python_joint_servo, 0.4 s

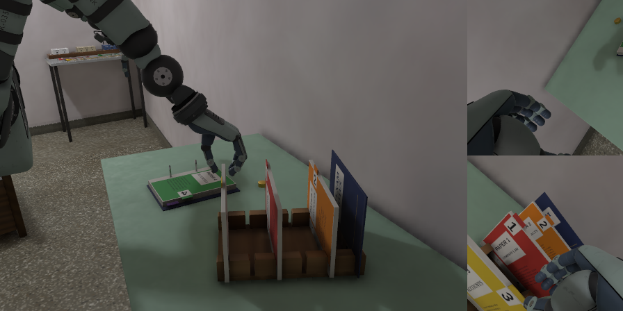R joints 161 22 10 132 36 6 13, 448 -288 198, -2 0 -100, 90 -43 -1, 19, tips 13 24 104, 17 55 105, 3 55 105, -10 55 102. L joints 170 22 -32 107 -18 -28 -42, 466 401 278, -1 1 -100, -96 26 1, 50, tips 13 -8 105, 18 -70 105, 3 -71 105, -10 -71 102. Torso joints 673. Base. Camera 171 -893 488, 41 83 -37, 89 -46 -4
right.servo_j([2.813, 0.377, 0.180, 2.301, 0.635, 0.108, 0.225])
right.gripper.move(0.019)
right.move_thumb(0.013, 0.024, 0.104)
right.move_index(0.017, 0.055, 0.105)
right.move_middle(0.003, 0.055, 0.105)
right.move_ring(-0.010, 0.055, 0.102)
left.servo_j([2.960, 0.385, -0.554, 1.873, -0.317, -0.483, -0.734])
left.gripper.move(0.050)
left.move_thumb(0.013, -0.008, 0.105)
left.move_index(0.018, -0.070, 0.105)
left.move_middle(0.003, -0.071, 0.105)
left.move_ring(-0.010, -0.071, 0.102)
torso.move(0.673)
base.move(0.000, 0.000, 0.000)

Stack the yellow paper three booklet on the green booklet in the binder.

right.servo_j([2.718, 0.373, 0.175, 2.308, 0.618, 0.203, 0.253])
right.move_thumb(0.012, 0.023, 0.104)
right.move_index(0.017, 0.056, 0.105)
right.move_middle(0.004, 0.055, 0.105)
right.move_ring(-0.010, 0.056, 0.102)
left.servo_j([2.958, 0.385, -0.553, 1.871, -0.316, -0.483, -0.733])
